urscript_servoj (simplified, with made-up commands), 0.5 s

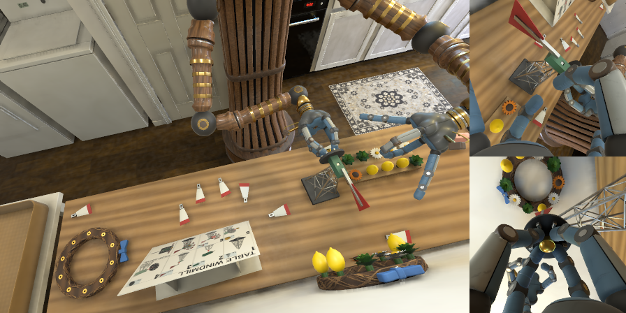R joints 25 51 -106 119 -41 -93 -32, 673 84 1037, 100 6 -1, -6 90 -43, 23, tips 0 -21 179, 20 -3 179, 2 21 179, -22 2 179. L joints 53 71 -69 86 111 -81 124, 760 202 1112, 4 -76 -64, 5 -64 77, 30, tips 0 24 163, 146 0 158, 0 -25 163, -146 0 157. Torso joints 334. Base. Camera 989 -268 1754, -47 2 -88, 20 98 -9
right: servoj([0.4382, 0.8870, -1.8462, 2.0748, -0.7212, -1.6279, -0.5600])
right: rq_move(225)
right: set_thumb([0.000, -0.021, 0.179])
right: set_index([0.020, -0.003, 0.179])
right: set_middle([0.002, 0.021, 0.179])
right: set_ring([-0.022, 0.002, 0.179])
left: servoj([0.9197, 1.2449, -1.2068, 1.5041, 1.9385, -1.4123, 2.1608])
left: rq_move(216)
left: set_thumb([0.000, 0.024, 0.163])
left: set_index([0.146, 0.000, 0.158])
left: set_middle([0.000, -0.025, 0.163])
left: set_ring([-0.146, 0.000, 0.157])
set_torso([0.334])
set_base([0.000, 0.000, 0.0000])

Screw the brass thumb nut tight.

right: servoj([0.4374, 0.8867, -1.8443, 2.0737, -0.7200, -1.6273, -0.5590])
right: rq_move(211)
right: set_thumb([0.000, -0.027, 0.179])
right: set_index([0.025, -0.002, 0.179])
right: set_middle([0.002, 0.026, 0.179])
right: set_ring([-0.027, 0.002, 0.179])
left: set_thumb([0.000, 0.024, 0.162])
left: set_index([0.145, 0.000, 0.158])
left: set_middle([0.000, -0.025, 0.162])
left: set_ring([-0.146, 0.000, 0.158])
